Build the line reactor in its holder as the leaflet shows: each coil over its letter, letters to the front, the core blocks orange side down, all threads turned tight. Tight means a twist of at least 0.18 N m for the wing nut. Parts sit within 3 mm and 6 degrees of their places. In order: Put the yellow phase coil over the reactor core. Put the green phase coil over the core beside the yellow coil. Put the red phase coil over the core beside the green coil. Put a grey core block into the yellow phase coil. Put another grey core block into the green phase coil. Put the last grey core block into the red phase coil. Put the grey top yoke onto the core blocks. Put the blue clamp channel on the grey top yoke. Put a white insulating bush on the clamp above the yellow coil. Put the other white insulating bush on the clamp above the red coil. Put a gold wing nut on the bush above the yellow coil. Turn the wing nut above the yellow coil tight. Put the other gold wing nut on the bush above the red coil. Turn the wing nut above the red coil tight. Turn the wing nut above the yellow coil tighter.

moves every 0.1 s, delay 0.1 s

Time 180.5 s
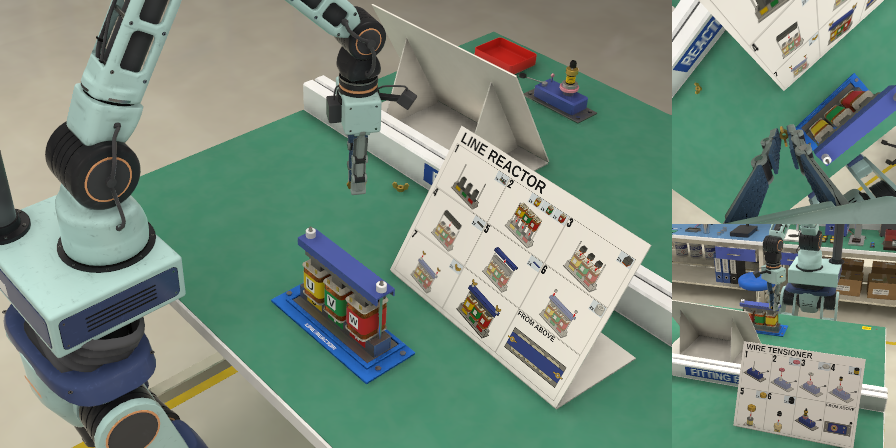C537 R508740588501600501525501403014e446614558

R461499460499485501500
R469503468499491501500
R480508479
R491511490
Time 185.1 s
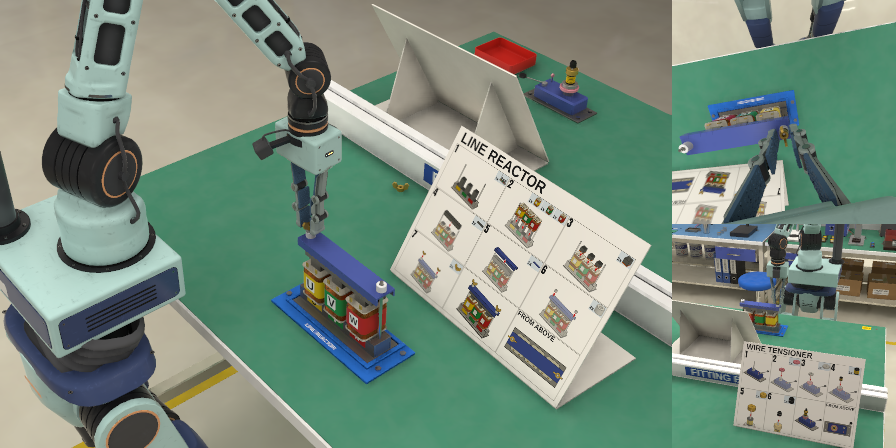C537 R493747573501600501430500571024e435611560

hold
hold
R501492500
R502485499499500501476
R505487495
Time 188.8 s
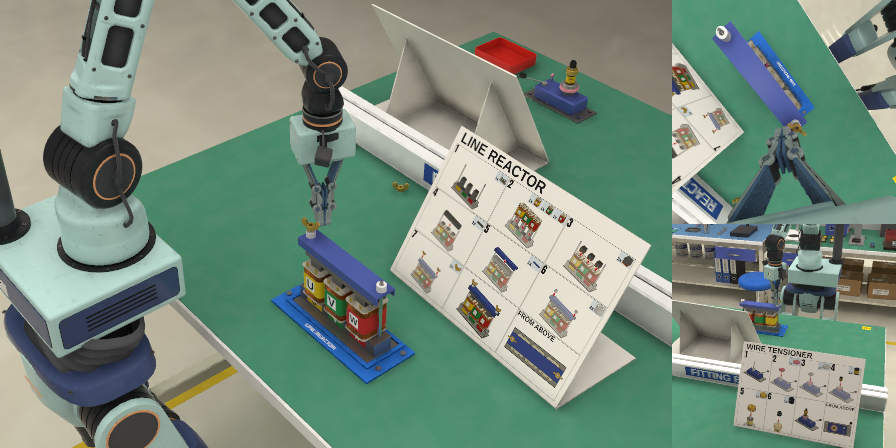C537 R498746574500600500405500469000e440612559

R488500481500489500500
R481500489500489500500
R477500497500488500500
R480500508499488500500
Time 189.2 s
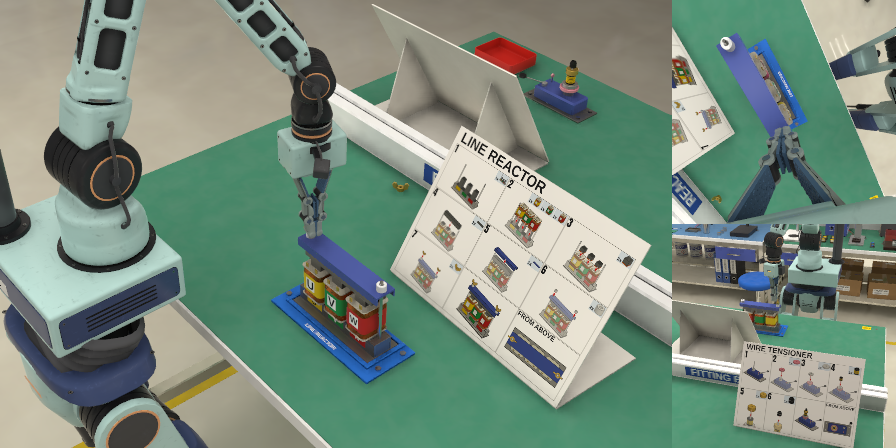C537 R493746567500600501411501454000e437610554

R486500517499489500500
R493501523500489501500
R503500523500488501500
R514500517500488501500
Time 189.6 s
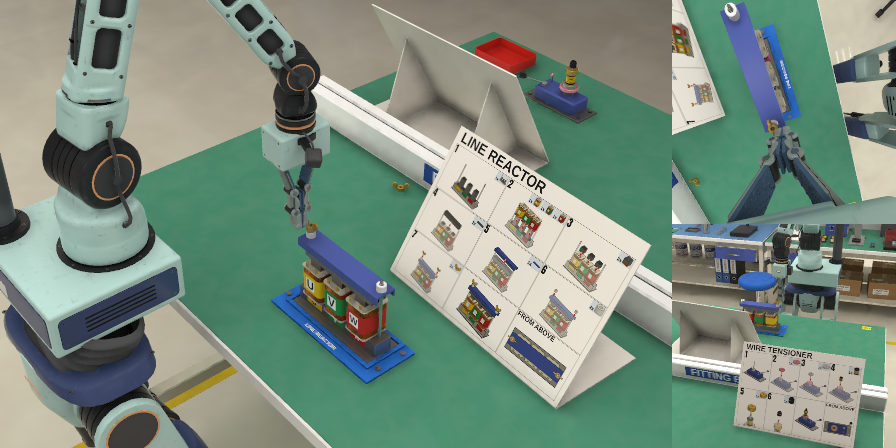C537 R488746574500600500421500439000e434609553

R522501513501489500500
R523501501501489500500
R521501490501488499500
R516500482501488499500
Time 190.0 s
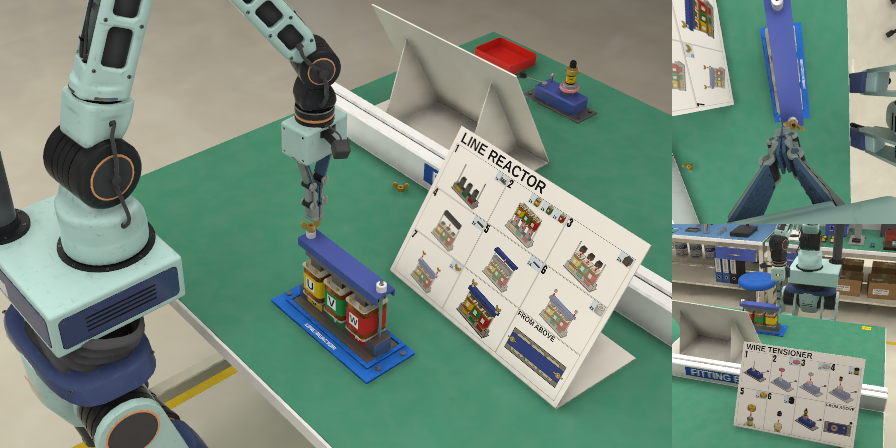C537 R497746577500600500435500424000e441612557

R506500477500489500500
R494500478500489500500
R485500482499489500500
R479500490499488500500
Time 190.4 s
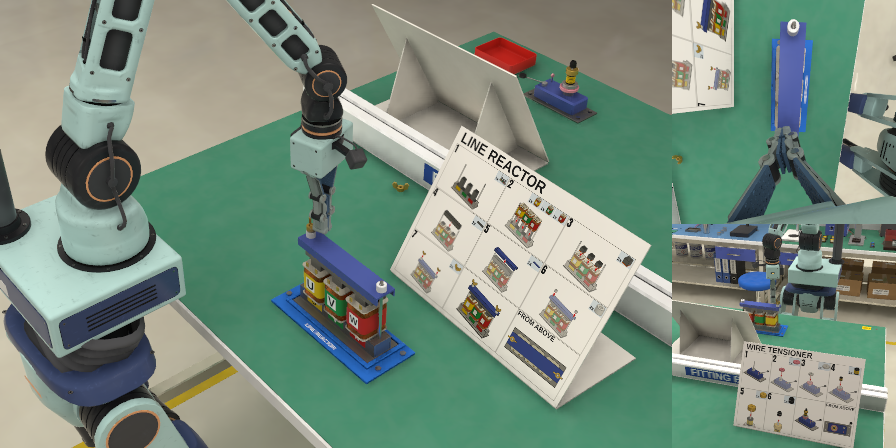C537 R497746569500600501447501415000e441611554

R478500501500488500500
R481500511500489500500
R486500519499489500500
R497501523499488500500
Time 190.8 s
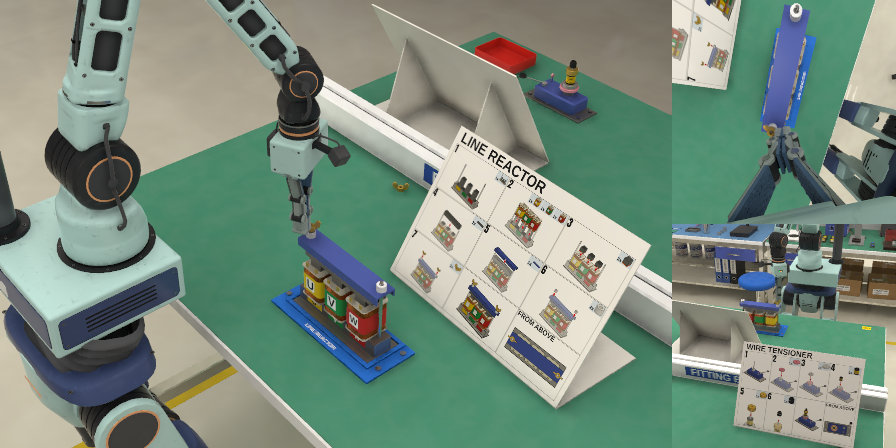C537 R489746570501600500462501407000e435609551

R507501522500488501500
R515501518501489501500
R522500509501489500500
R523501498501488500500
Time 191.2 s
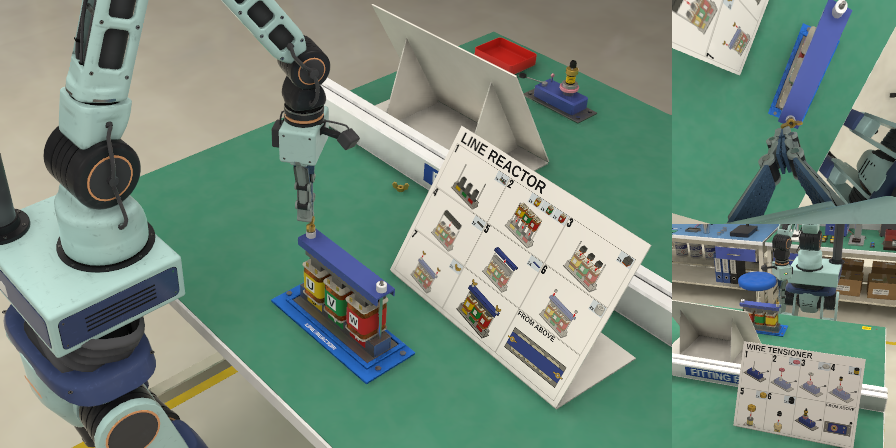C537 R491746578499600499479499402000e438611554

R522500489501488499500
R511500481501489499500
R502500477500489499500
R492500479500489500500
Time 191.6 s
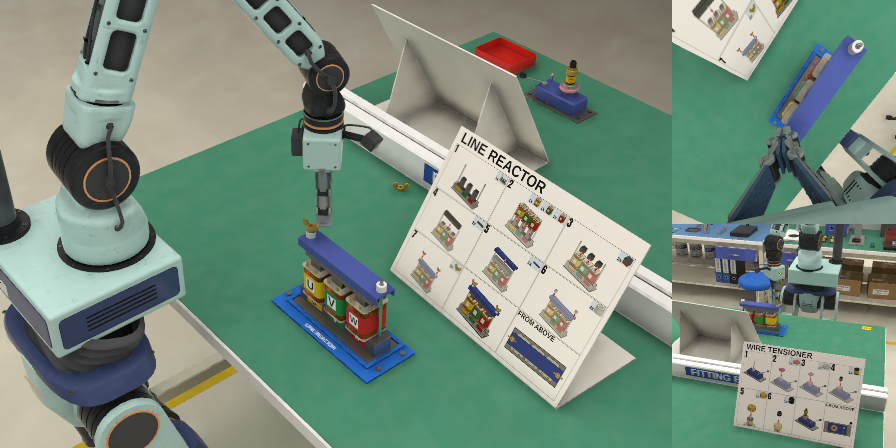C537 R499746573500600500497500400000e442612554

R484500485500488500500
R478500494499488500500
R476501502499489501500
R482500513500489500500
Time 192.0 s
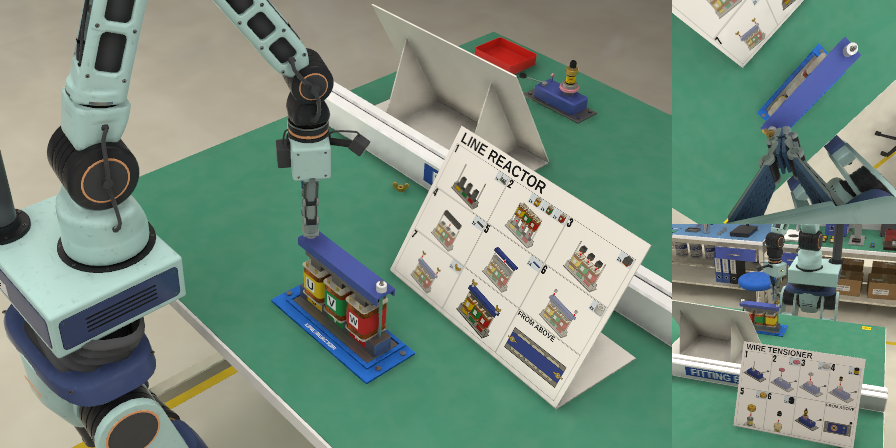C537 R490746568500600500516500401000e437609549

R490500520500489500500
R499500524500488501500
R509501522500488501500
R518501514500489500500
